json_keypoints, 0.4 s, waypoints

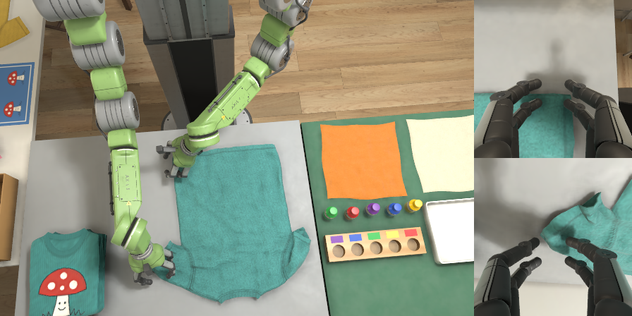R 599 -153 31, 36 8 -93, -21 98 0, 40, tips 18 -28 147, 18 28 147, -18 28 147, -18 -28 147. L 270 -96 33, 2 -47 -88, -100 -4 0, 36, tips 18 26 147, 18 -26 146, -18 -26 147, -18 26 147. Base. Camera 651 72 1179, -32 3 -95, 10 100 0
{"right": {"points": [555.4, -162.3, 142.5, 604.9, -182.6, 31.0, 592.5, -123.7, 31.0], "thumb": [18.5, -28.2, 146.7], "index": [18.4, 28.0, 146.6], "middle": [-18.4, 27.7, 146.9], "ring": [-18.4, -27.8, 146.5]}, "left": {"points": [268.1, -39.4, 138.5, 242.5, -96.9, 32.6, 298.0, -94.9, 32.7], "thumb": [18.4, 25.6, 146.7], "index": [18.4, -25.9, 146.2], "middle": [-18.4, -26.0, 146.8], "ring": [-18.4, 26.5, 147.0]}, "base": [0.0, 0.0, 0.000]}

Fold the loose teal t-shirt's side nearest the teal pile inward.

{"right": {"points": [554.1, -163.9, 131.7, 604.6, -183.9, 20.5, 591.6, -124.8, 20.4], "thumb": [18.5, -28.6, 146.0], "index": [18.4, 28.6, 146.6], "middle": [-18.4, 28.3, 147.0], "ring": [-18.4, -28.5, 146.5]}, "left": {"points": [266.9, -40.3, 127.9, 241.5, -97.8, 22.0, 296.8, -95.7, 22.1], "thumb": [18.4, 25.4, 146.6], "index": [18.4, -26.0, 146.1], "middle": [-18.4, -25.9, 146.8], "ring": [-18.4, 26.6, 147.0]}, "base": [0.1, 0.0, 0.000]}
